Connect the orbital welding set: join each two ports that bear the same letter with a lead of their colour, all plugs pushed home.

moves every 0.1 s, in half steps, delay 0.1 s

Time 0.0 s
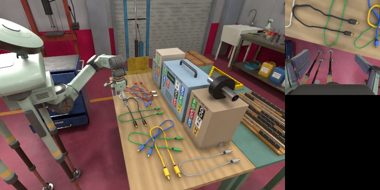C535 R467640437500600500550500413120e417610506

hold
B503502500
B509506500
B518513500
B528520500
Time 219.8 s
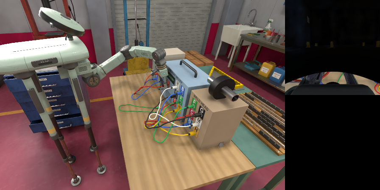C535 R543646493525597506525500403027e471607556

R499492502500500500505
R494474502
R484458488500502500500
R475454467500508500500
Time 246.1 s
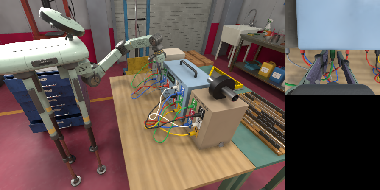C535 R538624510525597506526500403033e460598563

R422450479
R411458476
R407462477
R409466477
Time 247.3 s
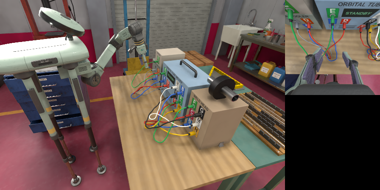C535 R506608501525597507526500403059e448589566

hold
hold
hold
hold
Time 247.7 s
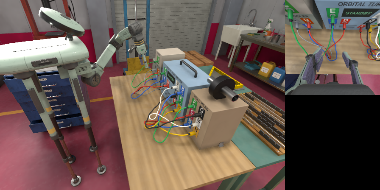C535 R506608501525597507526500403059e448589566

hold
hold
hold
hold
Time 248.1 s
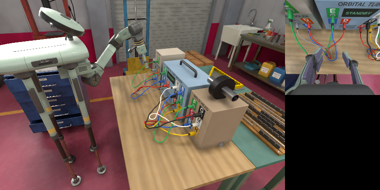C535 R506608501525597507526500403059e448589566

done
